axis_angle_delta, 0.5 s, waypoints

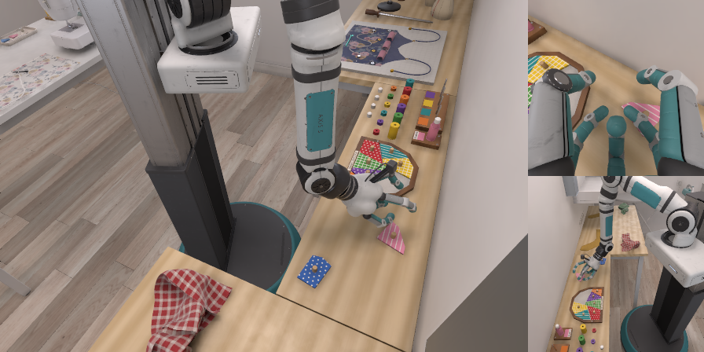R 505 -243 53, 73 17 -66, -39 -69 -61, 51, tips 0 -59 146, 57 -18 147, 12 16 146, 13 -17 93, -19 -6 146. Base. Camera 298 -751 714, -12 67 -73, 99 10 -8

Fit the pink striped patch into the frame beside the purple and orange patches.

position: 1.1 -5.5 -0.3; rotation: -0.29 0.57 -0.77 1.8; index: -0.1 0.0 0.0; middle: 0.0 0.0 0.0; ring: 0.0 0.0 0.0; little: 0.0 0.0 0.0
base: 0.0 0.0 0.0
